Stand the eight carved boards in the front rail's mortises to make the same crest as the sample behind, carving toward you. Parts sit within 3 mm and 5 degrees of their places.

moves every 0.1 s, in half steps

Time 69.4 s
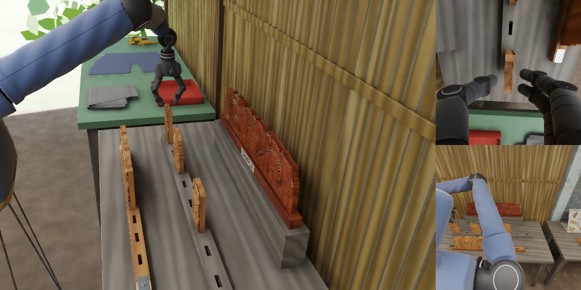C529 R453664650500600500404500472037t500469676i515530678m485529678e439552543

hold
R497504500500500500500t500501500i500499500e497504508
R497522500t500507498i500494498m500495498
R497544500t500504500i500496500m500496500
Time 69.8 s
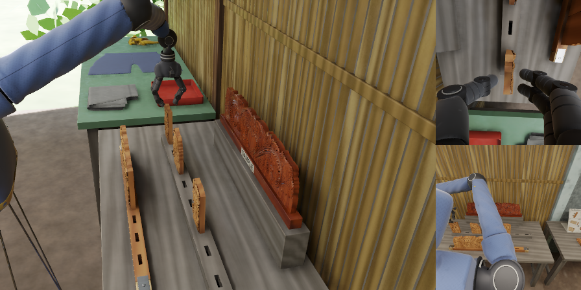C529 R453666650500600500404500473035t500471676i515528678m485528678e439552543

R497568500t500508498i500493498m500493499
R497578500t500498501i500501501m500502501
R497566500t500503501i500496501m500497501
R499542498i500497501m500497501
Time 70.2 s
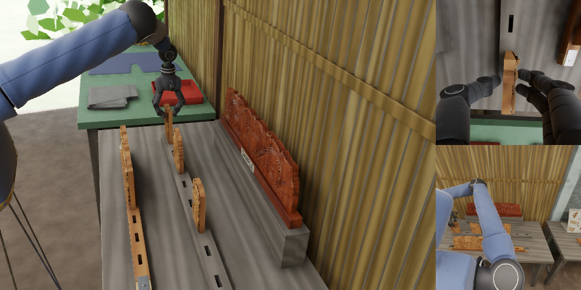C529 R453680650500600500404500473028t500474676i515525678m485525678e442561545

Ri500495500
Rt500505500i500494500m500495500
R497496500t500505500i500495500m500494500
Rt500505500i500495500
